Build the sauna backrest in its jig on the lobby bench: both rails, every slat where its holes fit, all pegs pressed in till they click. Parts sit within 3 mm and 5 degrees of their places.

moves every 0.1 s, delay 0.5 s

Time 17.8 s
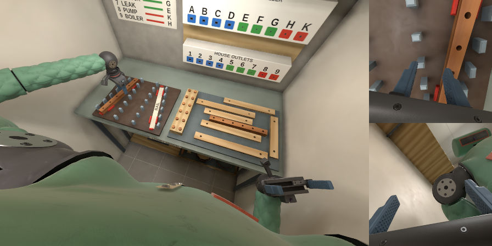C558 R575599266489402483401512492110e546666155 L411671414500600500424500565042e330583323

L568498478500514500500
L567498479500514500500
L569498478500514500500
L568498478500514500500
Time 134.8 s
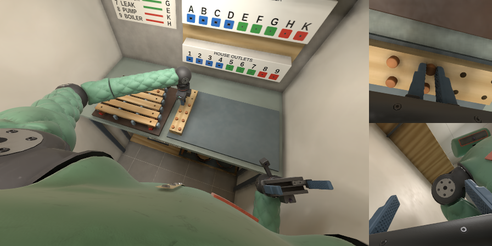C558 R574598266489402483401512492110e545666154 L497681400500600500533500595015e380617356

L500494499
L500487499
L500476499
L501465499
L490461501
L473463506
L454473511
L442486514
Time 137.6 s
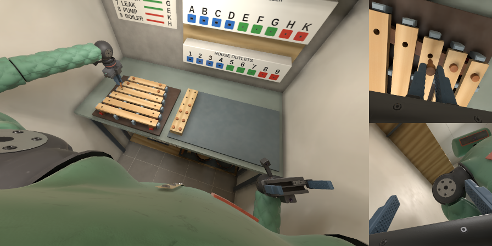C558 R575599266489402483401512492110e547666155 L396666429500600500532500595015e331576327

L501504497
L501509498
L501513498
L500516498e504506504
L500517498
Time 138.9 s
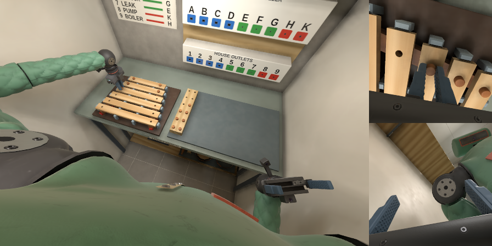C558 R574599266489402483401512492110e546666156 L396677429500600501532499595016e332580329

hold
L500498498500501500516
hold
L500498498500500500500
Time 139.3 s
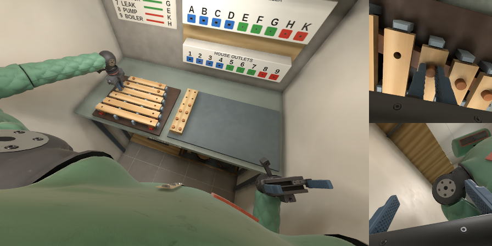C558 R574599266489402483401512492110e546666155 L396678429500600500532500595016e332580328

hold
hold
hold
hold
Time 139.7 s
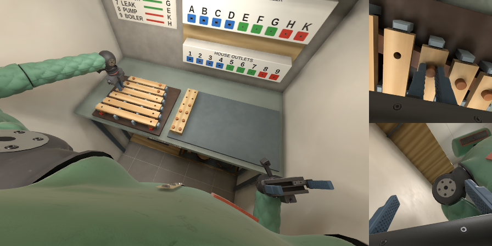C558 R575598266489402483401512492110e546666155 L396678428500600500533500594032e332580328

hold
L502493499
L503485498
L514480495
L532480490
L551485485
L562492483
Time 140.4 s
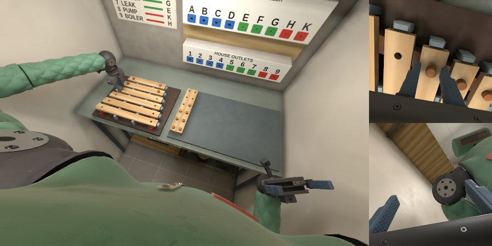C558 R575598266489402483401512492110e546666155 L396678428500600500533500595032e332580328

L567498481
L568500480e523522521
L566500481
L566499481
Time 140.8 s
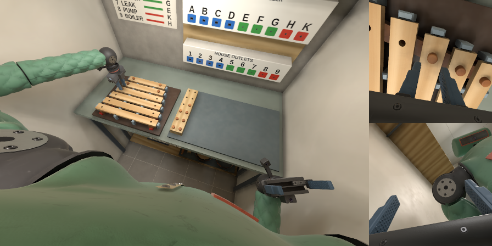C558 R575598266489402483401512492110e547666155 L405671426500600500533500595032e334580329

L568500479
L566499480
L567499481
L567500481
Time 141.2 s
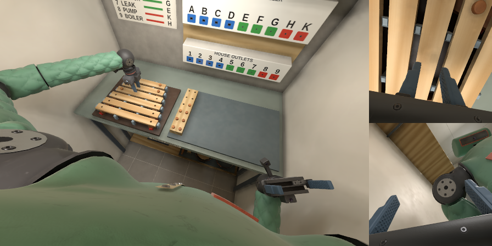C558 R574599266489402483401512492110e546666155 L431671418500600500533500595032e341589337

L568500480e543525524
L567500480
L567500480
L565501481
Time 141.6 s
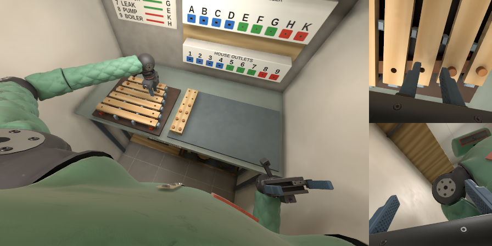C558 R574599266489402483401512492110e546666155 L458671411500600500533500595032e355601345

L555506484
L539514488
L521519492
L509519496
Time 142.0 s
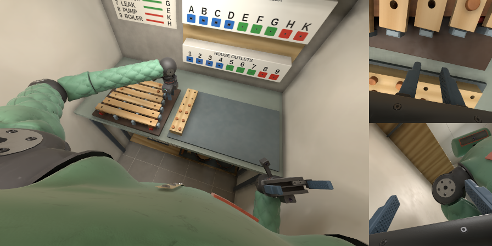C558 R574599266489402483401512492110e545666155 L486672403500600500533500594032e373611355

L501513498
L500505499
L501500499
hold
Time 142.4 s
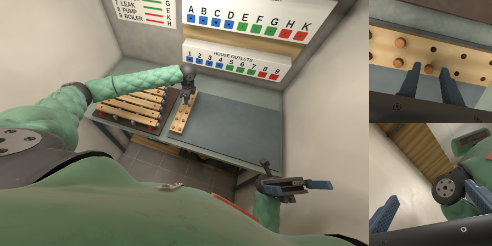C558 R573599266489402483401512492110e545666154 L505676397500600500533500594032e386619358

hold
L501498499500500500468
hold
hold
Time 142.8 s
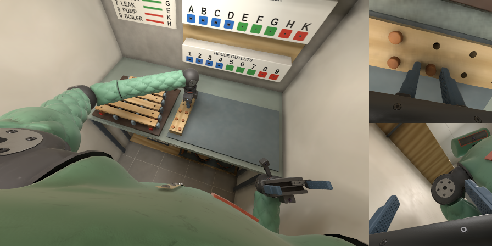C558 R574599266489402483401512492110e545666154 L507681397500600500533500594032e387620357

hold
hold
hold
hold
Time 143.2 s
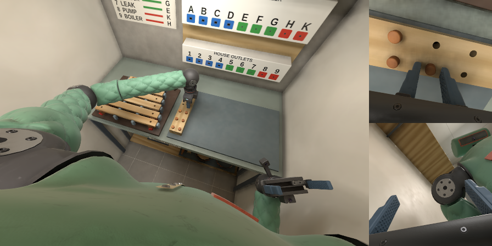C558 R574599266489402483401512492110e545666154 L507681397500600500533500594028e387620357

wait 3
L500494499
L500486499
L501475499
L501464498
L489460501
L469463505
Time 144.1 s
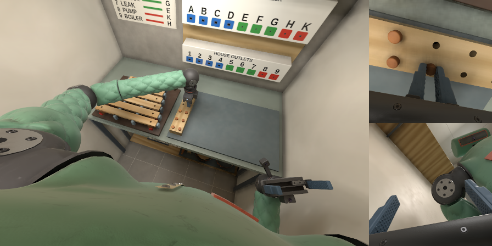C558 R574599266489402483401512492110e545666154 L507680397500600500533500594015e387620357

L449475510
L438488512
L435498512
L434500513e453473478
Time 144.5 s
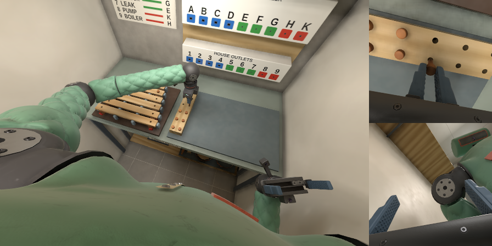C558 R574599266489402483401512492110e545666154 L505668397500600500533500594015e385616359

L437501512
L442502511
L454505508
L473508505
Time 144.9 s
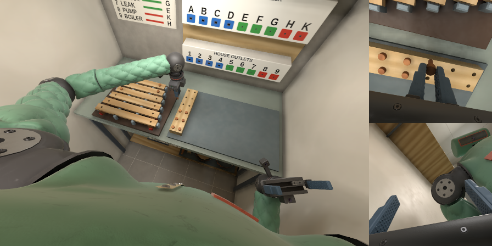C558 R574598266489402483401512492110e545666154 L482662402500600500533500594015e366606353

L488509502
L497505500
hold
hold
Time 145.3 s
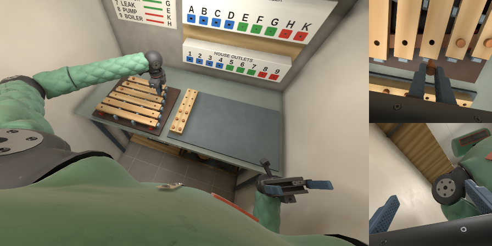C558 R574599266489402483401512492110e546666155 L459664407500600500533500595015e351596344

hold
L500501498
L500505498
L500510498
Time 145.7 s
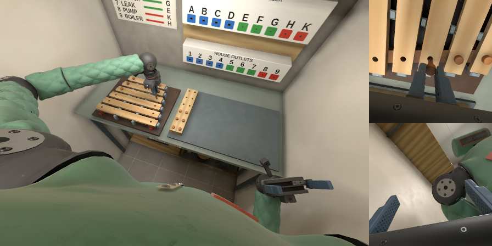C558 R574599266489402483401512492110e546666155 L455667408500600500533500594015e349596342

L500514499
L500516498
L501517498
L501519498
L501520498
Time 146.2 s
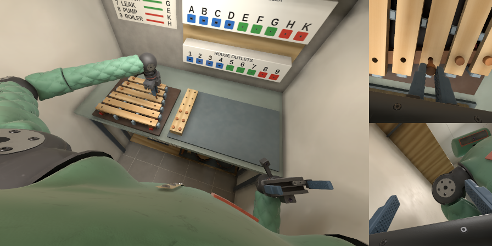C558 R574599266489402483401512492110e546666155 L455668408500600500533500594015e349597342

L500516498
hold
L500503498
L500499498
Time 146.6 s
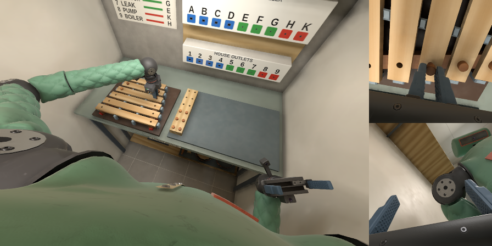C558 R574599266489402483401512492110e546666155 L455675408500600500533500594016e350599342

L500498498
hold
hold
L500498498500500500516
